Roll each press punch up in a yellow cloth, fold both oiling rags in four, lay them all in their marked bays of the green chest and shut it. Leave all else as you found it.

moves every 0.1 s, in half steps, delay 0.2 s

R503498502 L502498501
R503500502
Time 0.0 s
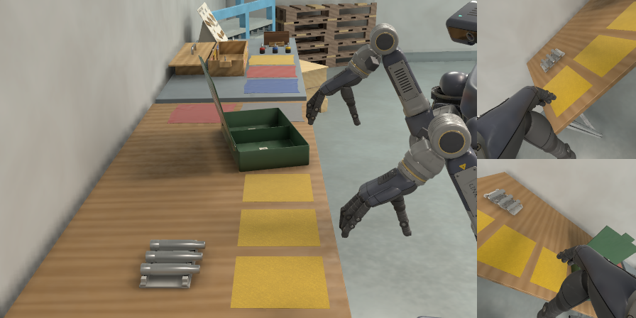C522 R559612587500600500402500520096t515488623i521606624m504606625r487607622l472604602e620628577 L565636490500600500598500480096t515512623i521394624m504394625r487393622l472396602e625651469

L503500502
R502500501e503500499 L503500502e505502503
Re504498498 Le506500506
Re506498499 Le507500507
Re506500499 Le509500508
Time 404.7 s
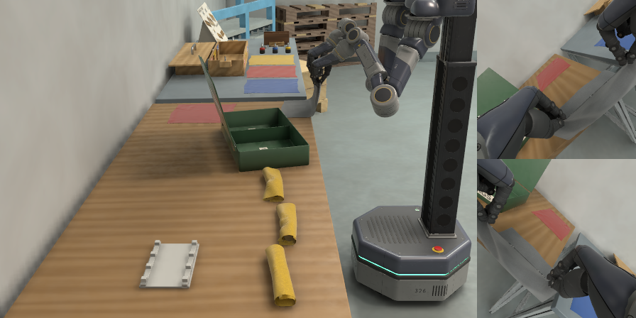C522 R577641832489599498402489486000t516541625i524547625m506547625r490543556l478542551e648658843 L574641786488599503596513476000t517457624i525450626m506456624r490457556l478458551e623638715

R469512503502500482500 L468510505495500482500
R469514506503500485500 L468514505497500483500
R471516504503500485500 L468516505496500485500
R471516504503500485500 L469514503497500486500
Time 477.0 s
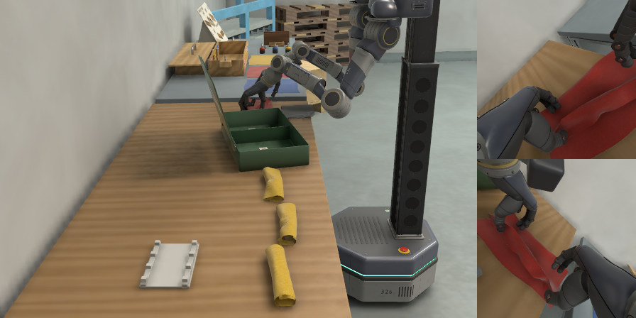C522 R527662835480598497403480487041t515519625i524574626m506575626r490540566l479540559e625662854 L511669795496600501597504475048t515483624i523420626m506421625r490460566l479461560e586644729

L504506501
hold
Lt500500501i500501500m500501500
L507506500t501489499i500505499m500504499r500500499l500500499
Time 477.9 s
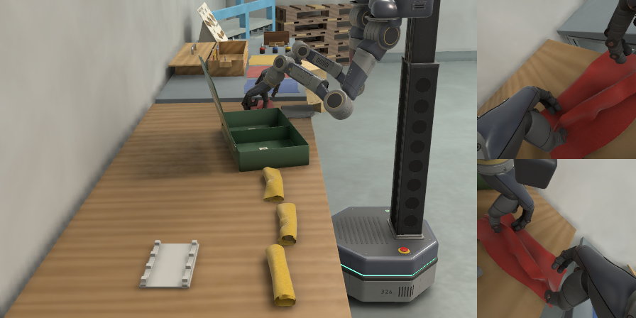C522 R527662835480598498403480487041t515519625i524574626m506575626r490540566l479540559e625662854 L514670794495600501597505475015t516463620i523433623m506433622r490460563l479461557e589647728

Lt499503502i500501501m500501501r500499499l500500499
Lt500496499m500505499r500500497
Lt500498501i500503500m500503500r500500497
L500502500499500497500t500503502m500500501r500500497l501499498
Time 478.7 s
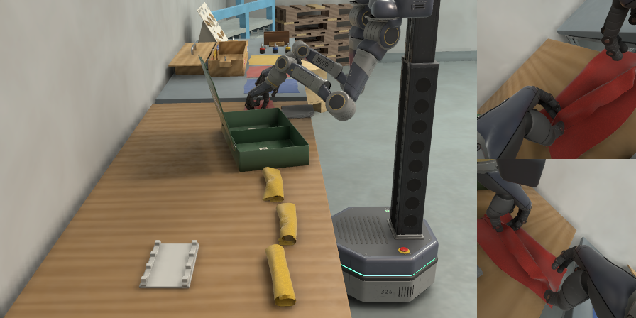C522 R527662835480598498403479487041t515519625i524574626m506575626r490540566l479540559e625662854 L515670793498600501597502475014t516465623i523436625m506436624r490459560l479459554e587645729

Lt500503501r500500502
Lm500499501r500500503l500500502
hold
L502508501t499504501i500497501m500498501l500500501
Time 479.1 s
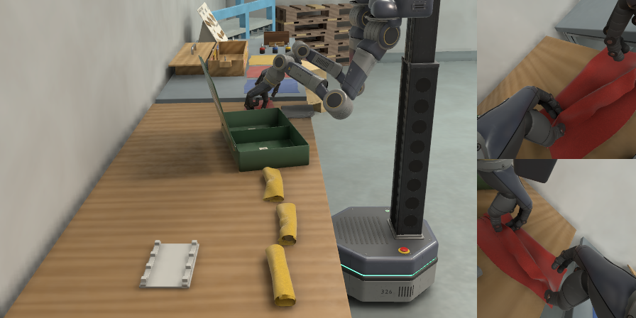C522 R527662835480598498403479487041t515519625i524574626m506575626r490540566l479540559e625662854 L515669793500600501597500475016t516467623i523437625m506436624r490459562l479460556e587645729

L499508502t499510501i500492501m500493501r500500502l500500501
L496508502t500516501i500486501m500487501l500500502
L493508503t500517501i501484501m500486501r500500502
L494508501t500516500i501485500m500487500
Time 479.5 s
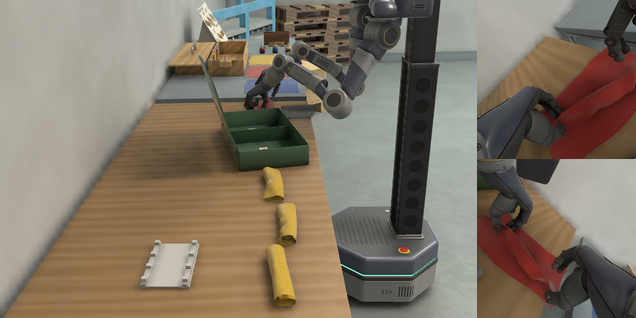C522 R527662835480598498403479487041t515519625i524574626m506575626r490540566l479540559e625662854 L514669794500600500597500475025t515472624i523433625m506431625r490459564l478460558e586645729

Lt500513500i501488500m501490500r500501501
Lt500511500i500490500m501492500l501501501
L503508499498500499500i500492500
Lm500497501
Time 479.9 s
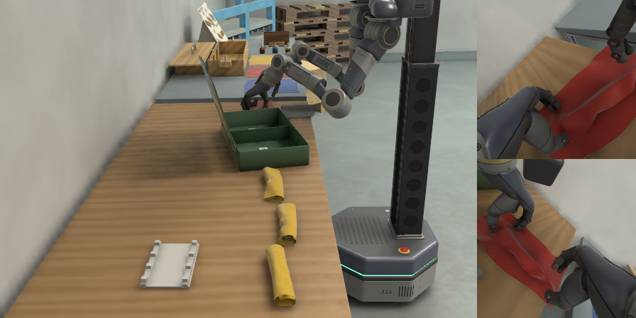C522 R527662835480598498403479487041t515519625i524574626m506575626r490540566l479540559e625662854 L513669794500600500597500475052t515487624i524421625m507419624r490460566l478461559e586644729

hold
Li501497501
R500498500 L502504501t500496501i500500501m500500501
R499496497499502497500 L503498499t501487499i500506500m500505500r500499498l500499498
R496492495499502494500 L503488499t501478497i499510499m499509498r500500497l500500497e489490495
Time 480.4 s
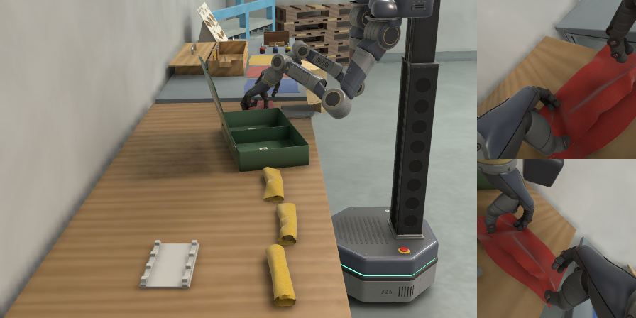C522 R527662835480598497403479487041t515519625i524574626m506575626r490540566l479540559e624662854 L513669794500600500597500475056t515489624i524417625m507418625r490460566l479461560e585644729

R496490492500502493500 L501474498t501479496i499512499m499510498l501500497
R496490488503504492500 L503460492t499509501i500498500m500498501r500500502l500500502
R496492481502506494500 L508454484i501494501r500500502l500500502
R496494473501506496500 L511454473501502503500
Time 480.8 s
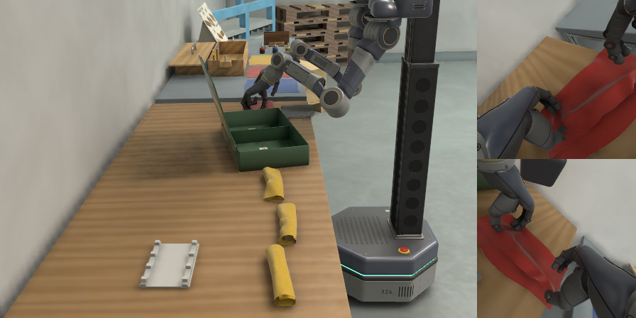C522 R526661834484599498402484488041t515519625i524574626m506575626r490540566l479540559e619661853 L513666793501600500597499475025t516468621i523428625m506427623r491460563l479461557e583642728

R495498468499506494500 L513460466502504504500m500498500r500500501l500500501
R493498467499506494500 L515464460501504503500
R493498464502506494500 L516466458501504503500
R493498464502506494500 L514466457501504506500
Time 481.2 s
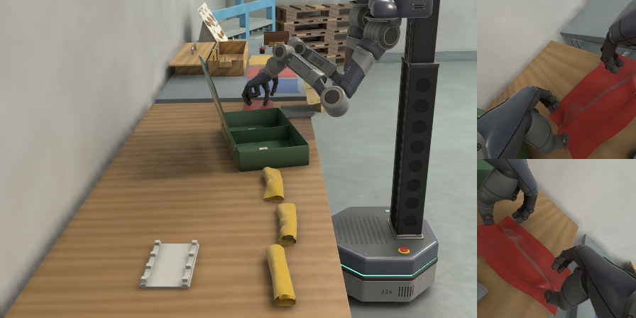C522 R524660828488599499401488493041t515519625i524574626m506575626r490540566l479540559e614659850 L515657787498600501596502474049t515485624i524421626m506421625r491460566l479461559e585642724

R493498464499506494500 L514468457e517496471
R493496467499508494500 L513470456501504503500
R495498468500506493500 L511472455499506502500
R493498471501506496500 L509476451500506500500
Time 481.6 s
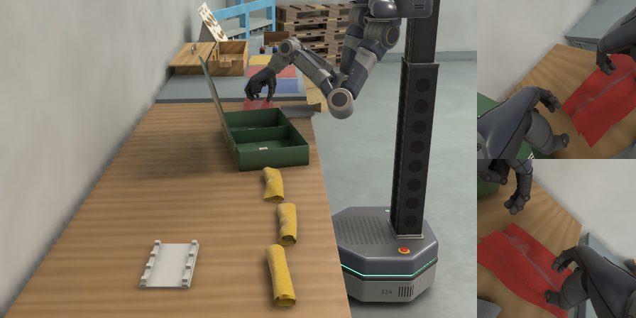C522 R523660819494600499400494499041t515519625i524574626m506575626r490540566l479540559e608657847 L518649776495600501595505470049t515485624i524421626m506421625r490460566l479461560e589641718

R493498474501506496500 L506480451500506500500
R496498478 L505482453500504500500
R499498480499504497500 L505484460500504500500
R499498483499504497500 L506486466500504500500
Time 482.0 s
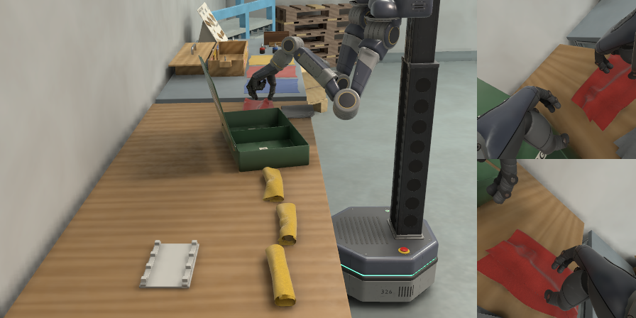C522 R521659813497600500400497503041t515519625i524574626m506575626r490540566l479540559e604655843 L520645767495600502594506467049t515485624i524421626m506421625r490460566l479461560e593641713

R497498486499504497500 L504488472
R498498489 L503490478500502500500
R500498493 L503494485
R499500497501500498500 L504496491
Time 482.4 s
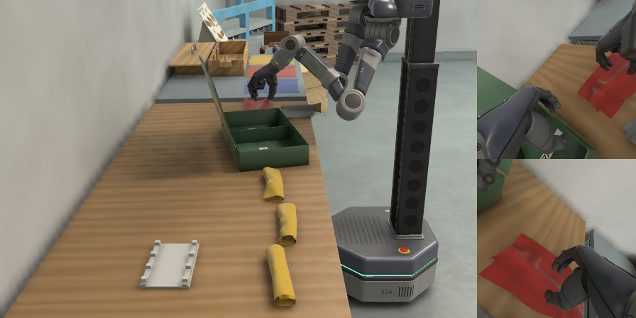C522 R520659809499600500400499505041t515519625i524574626m506575626r490540566l479540559e602653841 L520642759495600502593506465049t515485624i524421626m506421625r490460566l479461560e595640711

hold
R502498501 L502498501
hold
hold
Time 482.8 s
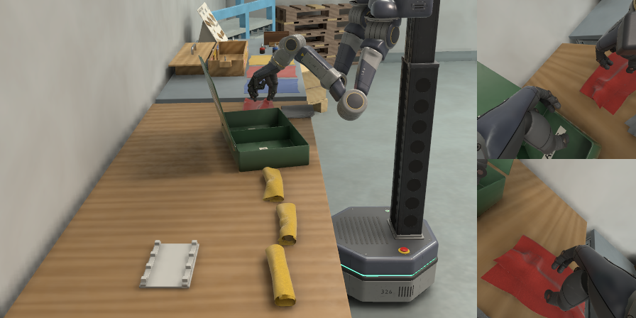C522 R520659808500600501400500505041t515519625i524574626m506575626r490540566l479540559e601653841 L520642757495600502593506464049t515485624i524421626m506421625r490460566l479461560e596640710

hold
R502502501499502502500
R500504500
R499508497500502500500
R498510496500502500500
R497514493499504502500
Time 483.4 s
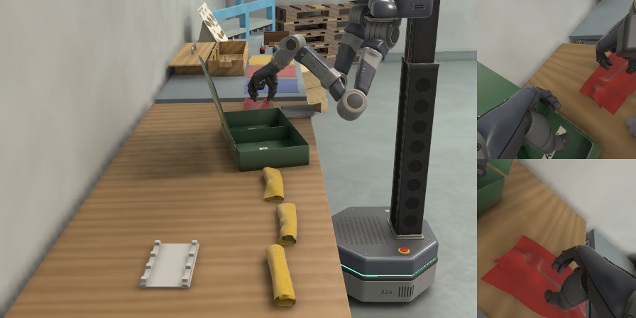C522 R520660808500600500400500506041t515519625i524574626m506575626r490540566l479540559e601653841 L520642757495600502593506464049t515485624i524421626m506421625r490460566l479461560e596640710

R497516493501504503500
R497516493501504503500
R496516495499504502500
R499516497
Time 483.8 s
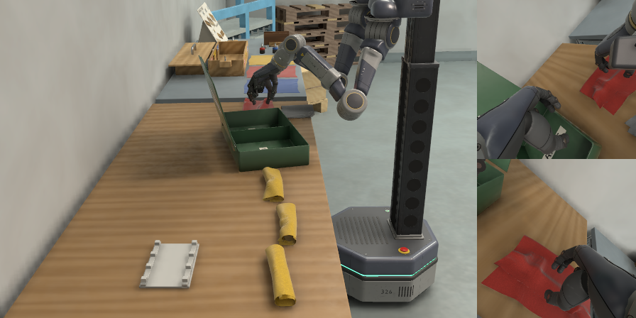C522 R519663806499600501400499509041t515519625i524574626m506575626r490540566l479540559e602653840 L520642757495600502593506464049t515485624i524421626m506421625r490460566l479461560e596640710

R500514500
R502512501
R502508501
R502506501
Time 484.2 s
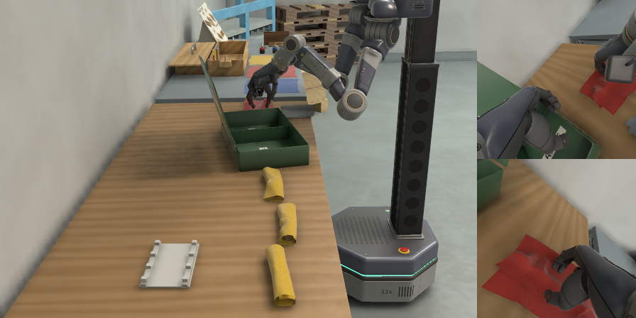C522 R518667805498600500401498511041t515519625i524574626m506575626r490540566l479540559e603654841 L520642757495600502593506464049t515485624i524421626m506421625r490460566l479461560e596640710

R502504501
hold
hold
hold
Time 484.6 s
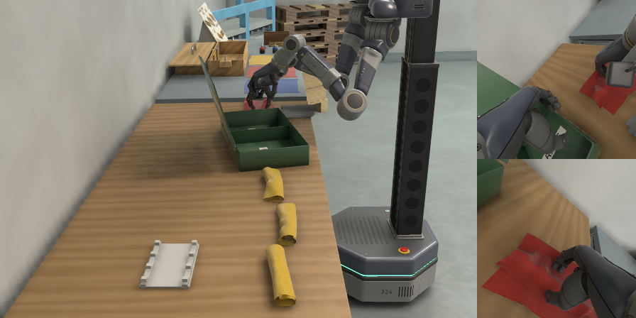C522 R518669805498600500401498511041t515519625i524574626m506575626r490540566l479540559e604654841 L520642757495600502593506464049t515485624i524421626m506421625r490460566l479461560e596640710

Rt500506500i500494500m500494500
hold
Rt500505500i500494500m500494500
Rt500503499i500497499m500498499
Rt500512497i499493498m500494498r500501498l500500498
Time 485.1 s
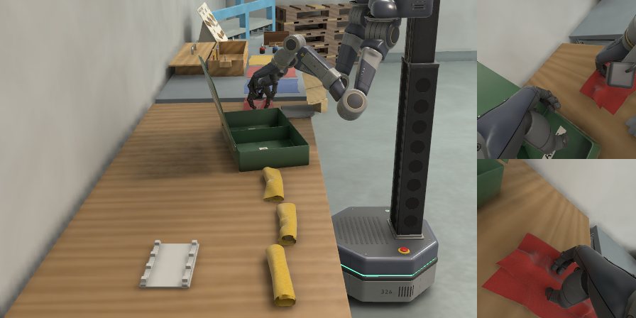C522 R518669805498600500401498511029t515525625i524569626m506569626r490540566l479540559e604654841 L520642757495600502593506464049t515485624i524421626m506421625r490460566l479461560e596640710

Rt500503499i500497499m500498499r500501500l500499500
Rt500508498i500496499m500496499r500500498l500500499
Rt500495501i501503501m500502501r500500501l500500501
Rt500501500i500501500m500499500r499500500
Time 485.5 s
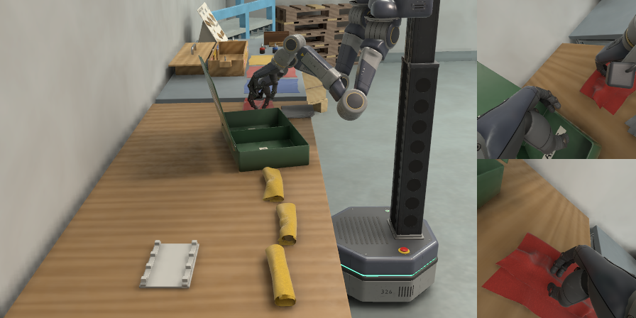C522 R518668805498600500401498511019t515531623i524565625m506565625r490540565l479539559e604654841 L520642757495600502593506464049t515485624i524421626m506421625r490460566l479461560e596640710

Rt500495502i500503501m500502501r500500501
hold
Rt500502501i500497501m500496501
Rt500505500
Rt500505500i500495500m500495500
Rt500504499m500498499
Rt501510497i499494498m500495498r500500498l500500498
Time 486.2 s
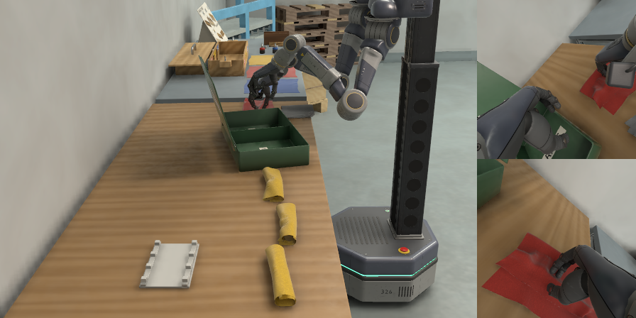C522 R518668805498600500401498511014t515533624i524562626m506561626r490540566l478539559e604654841 L520642757495600502593506464049t515485624i524421626m506421625r490460566l479461560e596640710

Rt501516494i499492497m499492496r500500497l501500497
Rt501514495m499493497r500500497
Rt499491503i501505502m500504502r500500502l500500502
Rt499494503i500502501m500503502r500500502l500500502
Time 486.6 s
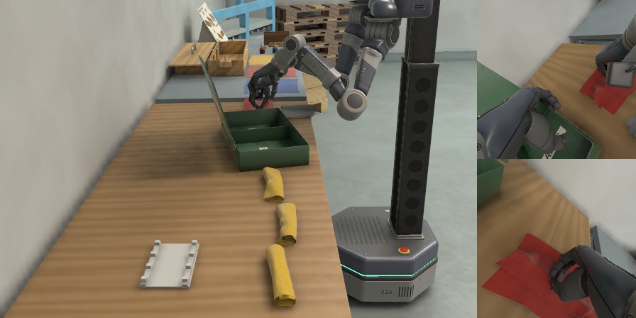C522 R518668805498600500401498511000t516546620i523555623m506554622r490540563l479539557e604654841 L520642757495600502593506464049t515485624i524421626m506421625r490460566l479461560e596640710

Rt499490503i501503501m501504502r500500502
Rr500500501l500500501
R503496502t500488501i500509501m500510501 L501500506t500494500i500505500m500505500
R502490504t500482501i500517501m500518501 L499500512e492494497
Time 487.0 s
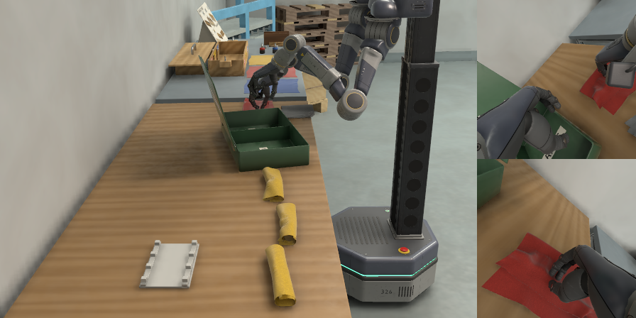C522 R518668805498600500401498511010t515535624i524560625m506559625r490540566l479539559e604654841 L520642757495600502593506464049t515485624i524421626m506421625r490460566l479461560e596640710

R501482506t500484500i500516500 L499502519500498500500i500505500m500505500
R501474506t500490500m500509500 L499504526500496500500t500497500m500501500
R500472514501498503500 L498506535500494500500t501489498i499506499m500505499r500500498l500500498
R498476528499492504500 L495510543500492500500t500498500i500502500m500501500r499500500l501500500
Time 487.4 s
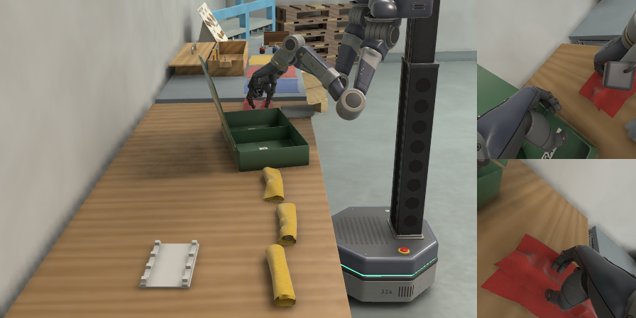C522 R518665806498600500401498511043t515518624i524576625m506576626r490540566l478539560e602653841 L520642760495600502594505466038t515479624i524427626m506426625r490460566l479461560e594640711

R498482539499488504500 L493516546498492499500t501493499i500505499m500505499r500500498l500500499
R497488548500486507500 L492520545498492499500t500505501i500498500m500499501r500500501l500500501
R495490550500484507500 L493524543500490500500
R495492550500484507500 L492528540500488500500
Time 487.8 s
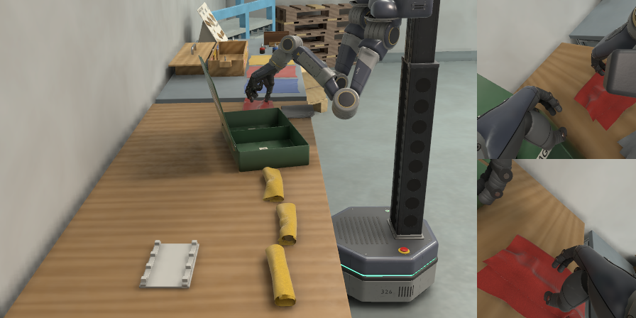C522 R517661814494600500400494503046t515517625i524577625m506577625r490540566l478539560e604655844 L518646770496600501596504471028t515473624i524431625m506430625r490460565l479461559e590640715

R495492550500484507500 L491530539498490499500
R494494549499484509500 L492532538499490497500
R495494547499484509500 L493532536499490497500e488500518
R495498543499486509500 L493532532498492499500
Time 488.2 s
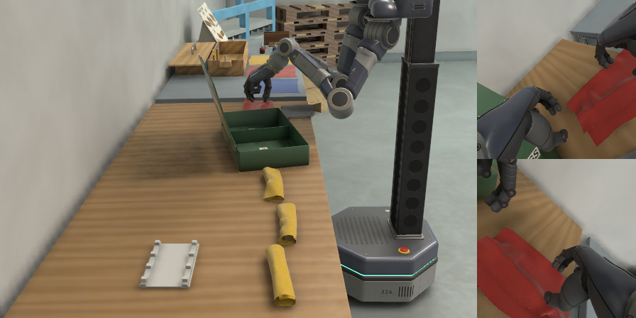C522 R515659824488599499401488490046t515517625i524577625m506577625r490540566l478539560e607657849 L516653778497600501598503479035t515478624i523428625m506428625r490460566l479461560e587642721

R493500539498490511500 L494530523500494500500
R494502534499492512500 L499530516
R496502528499492512500 L500528507
R496502521498494511500 L502522504
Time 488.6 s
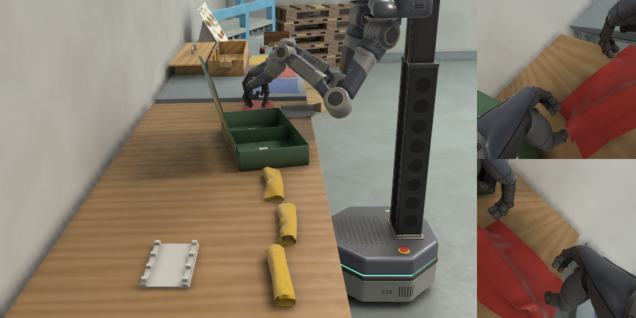C522 R513660833480598496404480481046t515517625i524577625m506577625r490540566l478539560e610658852 L514661784498600500599502484035t515478624i523428625m506428625r490460566l479461560e587643724

R497502515 L504516501
R500502507499498502500 L503506499
R501500503
R502498501
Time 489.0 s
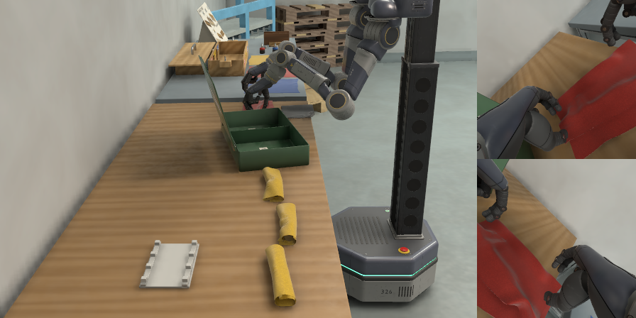C522 R512660836477597495405476479046t515517625i524577625m506577625r490540566l478539560e612659854 L514664784498600500599502484035t515478624i523428625m506428625r490460566l479461560e589645725

hold
L502502501
L502508501
L502512501
L501512498
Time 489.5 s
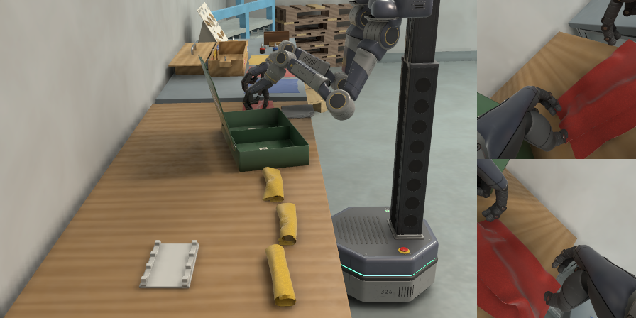C522 R512660836477597495405476479046t515517625i524577625m506577625r490540566l478539560e612659854 L514664784498600500599502484035t515478624i523428625m506428625r490460566l479461560e589645725

L501510498
L502508501
L502508501
L502506501
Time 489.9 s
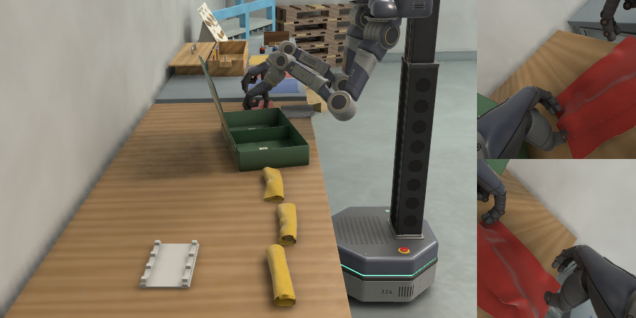C522 R512660836477597495405476479046t515517625i524577625m506577625r490540566l478539560e612659854 L514667784498600500599502484035t515478624i523428625m506428625r490460566l479461560e590646725

L503504499
hold
L502502501
hold
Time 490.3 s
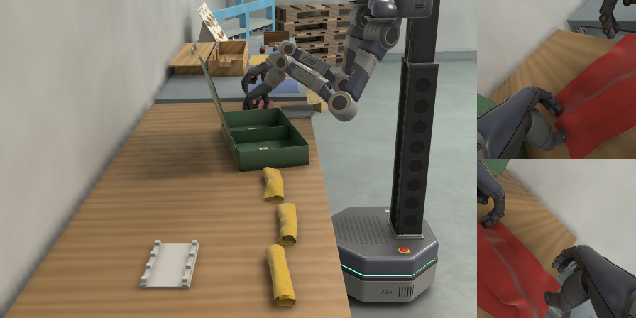C522 R512660836477597495405476479046t515517625i524577625m506577625r490540566l478539560e612659854 L514668784498600500599502484035t515478624i523428625m506428625r490460566l479461560e591646725

hold
hold
Lt500495500i500504500m500505500
hold
Lt500495500i500504500m500506500
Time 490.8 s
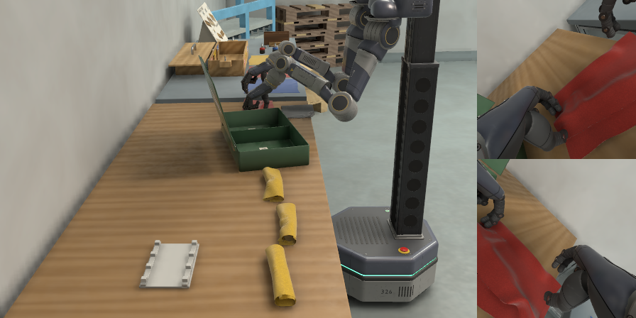C522 R512660836477597495405476479046t515517625i524577625m506577625r490540566l478539560e612659854 L514669784498600500599502484034t515477624i523429625m506429626r490460566l479461560e591647725

Lt500496500i500504500m500505500
Lt500496500i500504500
Lt499500500i500499500m500501499
Lt501488497i500505499m500507498r500500498l500500499
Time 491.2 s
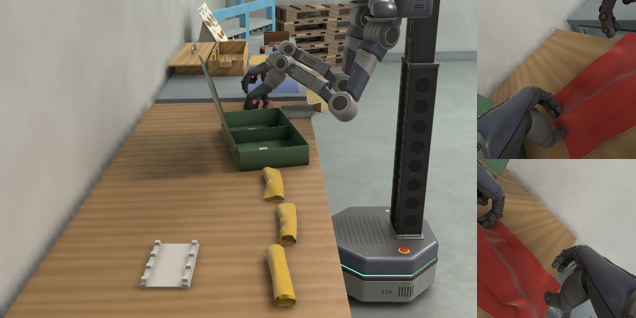C522 R512660836477597495405476479046t515517625i524577625m506577625r490540566l478539560e612659854 L514669784498600500599502484021t515471624i523435625m506436626r490460566l479461560e591647725

Lt502477492i499511497m500512495r500500497l501500497
Lt503470487i498516495m499515493r500500497
Lt503478490i498512496m499511495r500500497l501499497
Li499511496m499509496r500500497
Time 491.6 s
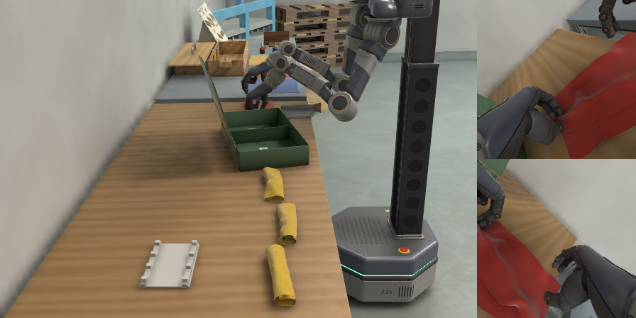C522 R512660836477597495405476479046t515517625i524577625m506577625r490540566l478539560e612659854 L514669784498600500599502484000t516456620i523442623m506445622r490460564l479461557e591647725

Lm500509496r500500497l500500498
Lt502481491i498512496m500511496r500500497l500500498
Li498512496l500500498
Lt502480490i498513495m499512495r500499497l500499498
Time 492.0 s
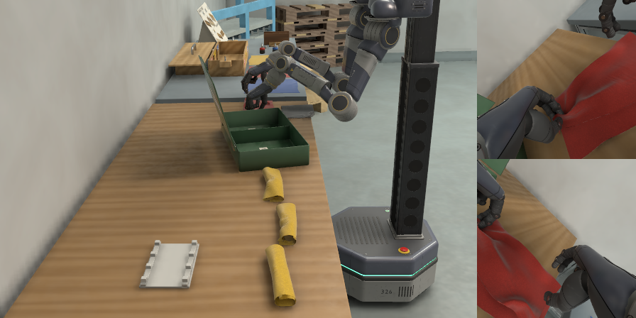C522 R512660836477597495405476479046t515517625i524577625m506577625r490540566l478539560e612659854 L514669784498600500599502484000t516455620i523442624m507446623r490460560l479460554e591647725

L503498499t503479490i498514495m498512494l500499498
L504496501t502478489i497514495m498513494
L504494501498498499500r499499499l500499499
L504490501499498497500t503477488i496514494m501513493l500499499
L507488500499498497500r499499499
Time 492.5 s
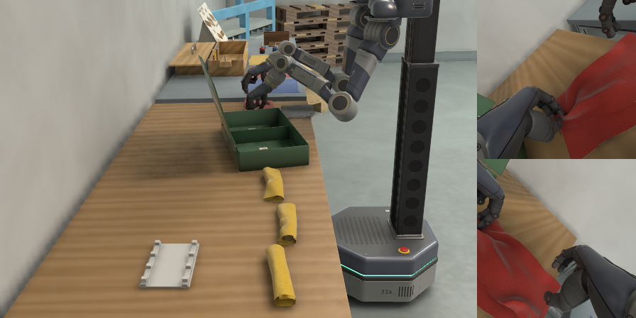C522 R512660836477597495405476479046t515517625i524577625m506577625r490540566l478539560e612659854 L514668784498600500599502484000t516455621i524444624m504447623r491459557l478459552e591646725

L510488499499496497500m500513493r500499499
L512488501499496497500i498515494r500498499
L513490502501498496500
L513492502499498494500
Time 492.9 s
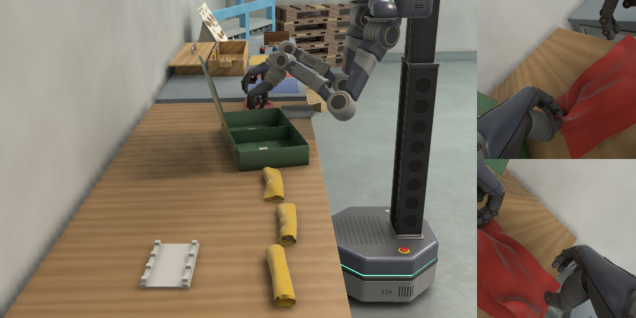C522 R512660836477597495405476479046t515517625i524577625m506577625r490540566l478539560e612659854 L516666784500600500599500486000t516455621i523444625m506448624r490458556l478458551e589646726

L512494501498498496500t503476488
L512494501499498497500m498514493e493494496
L509494501499498497500
L507496500499498497500i496515493
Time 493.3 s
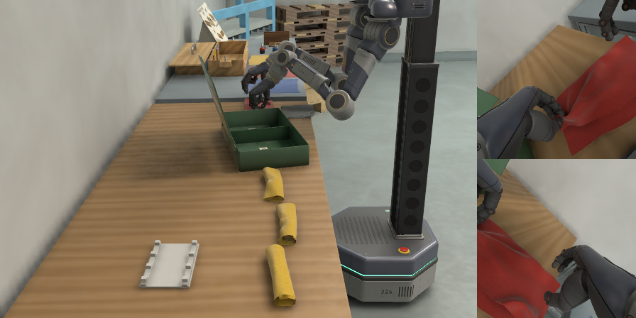C522 R512660836477597495405476479046t515517625i524577625m506577625r490540566l478539560e612659854 L518665784503600499599496488000t517455621i525444625m507447624r490457556l478458551e588645726

L506498502t502475487i496516493
L506498502
Lm497515492
Li494515494
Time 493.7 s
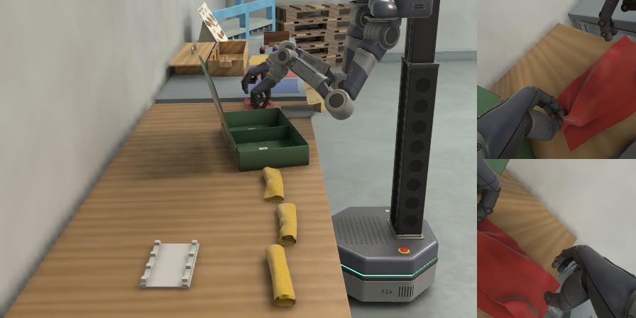C522 R512660836477597495405476479046t515517625i524577625m506577625r490540566l478539560e612659854 L519664784505600499599495489000t517455622i526445625m508447625r490457556l478458551e588645726

hold
Lt502474486
Li496516493
Lm497515491
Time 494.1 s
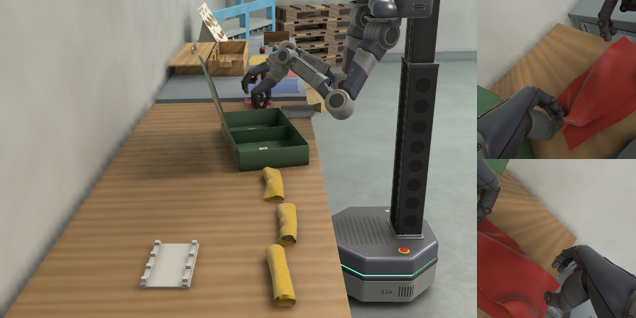C522 R512660836477597495405476479046t515517625i524577625m506577625r490540566l478539560e612659854 L520664784505600499599495489000t516455622i524445625m508448625r490457556l478458551e588645726

hold
hold
L503498499501500498500
L503498499501498496500
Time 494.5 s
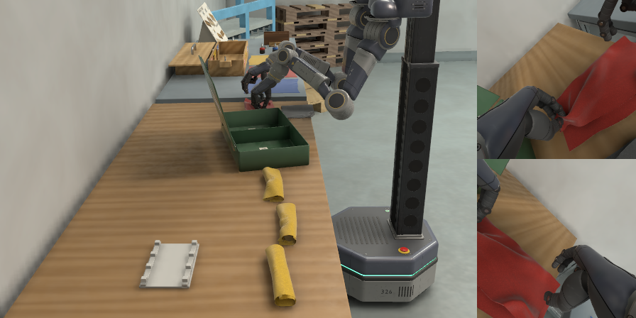C522 R512660836477597495405476479046t515517625i524577625m506577625r490540566l478539560e612659854 L520664784505600499599495489000t517455622i526446625m507448625r490457556l478458551e588645726

L506496499499496494500
L509494501498498492500
L510494499498498489500
L511494498498496484500
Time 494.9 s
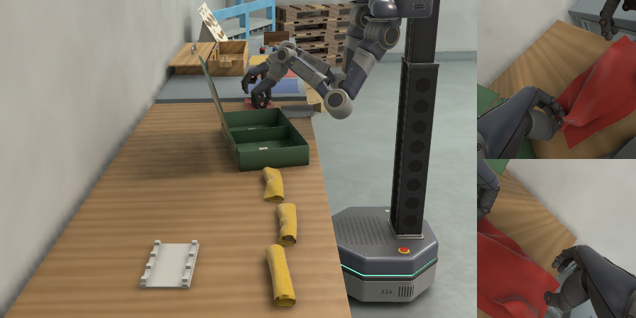C522 R512660836477597495405476479046t515517625i524577625m506577625r490540566l478539560e612659854 L521664784510600499599490491000t516455622i526446625m507448625r490457556l478458551e586644726

L513498499499494483500
L510502499499492483500
L506508499498492484500
L501512498498494492500
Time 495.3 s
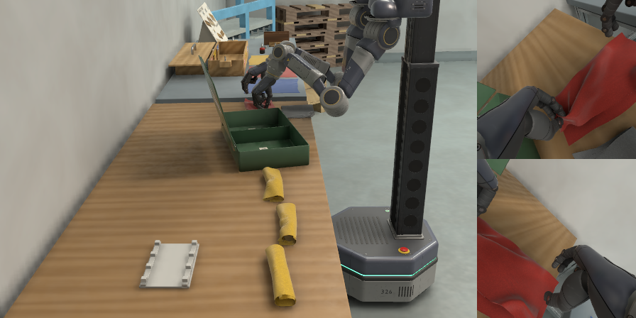C522 R512660836477597495405476479046t515517625i524577625m506577625r490540566l478539560e612659854 L523663784522598499597478495000t516455622i526446625m507448625r490457556l478458551e583641728

L498510499
L498508499499500504500
L498506499500500507500
L500504500501500506500
